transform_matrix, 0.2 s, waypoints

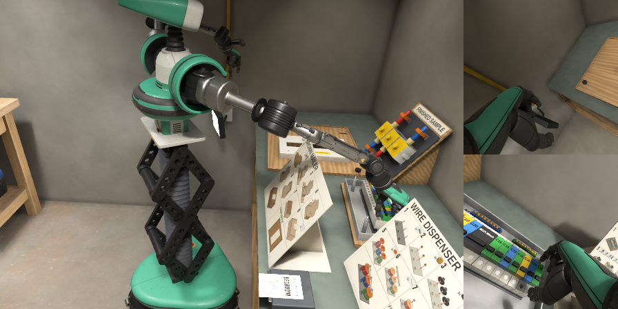R 504 -684 101, 1 0 -100, 80 -59 1, 39, tips 15 10 125, 15 83 126, 6 44 73, -10 41 62, -21 39 56. L 403 290 337, 1 -1 -100, -83 -56 0, 38, tips 15 -10 124, 16 -83 126, 7 -44 74, -10 -41 66, -21 -39 59. Base. Camera -393 -1241 826, 40 77 -49, 89 -45 3
right matrix: 0.594 0.804 0.006 0.504 0.804 -0.594 -0.002 -0.684 0.002 0.006 -1.000 0.101; gripper: 0.039; thumb: 0.015 0.010 0.125; index: 0.015 0.083 0.126; middle: 0.006 0.044 0.073; ring: -0.010 0.041 0.062; little: -0.021 0.039 0.056
left matrix: 0.565 -0.825 0.008 0.403 -0.825 -0.565 -0.010 0.290 0.013 -0.001 -1.000 0.337; gripper: 0.038; thumb: 0.015 -0.010 0.124; index: 0.016 -0.083 0.126; middle: 0.007 -0.044 0.074; ring: -0.010 -0.041 0.066; little: -0.021 -0.039 0.059
base: 0.000 0.000 0.000

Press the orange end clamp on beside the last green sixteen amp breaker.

right matrix: 0.594 0.804 0.005 0.505 0.804 -0.594 -0.002 -0.684 0.001 0.006 -1.000 0.113; gripper: 0.038; index: 0.016 0.084 0.126; ring: -0.010 0.039 0.064; little: -0.021 0.039 0.057
left matrix: 0.565 -0.825 0.008 0.404 -0.825 -0.565 -0.010 0.289 0.013 -0.001 -1.000 0.337; thumb: 0.014 -0.010 0.124; index: 0.016 -0.084 0.126; ring: -0.010 -0.041 0.065
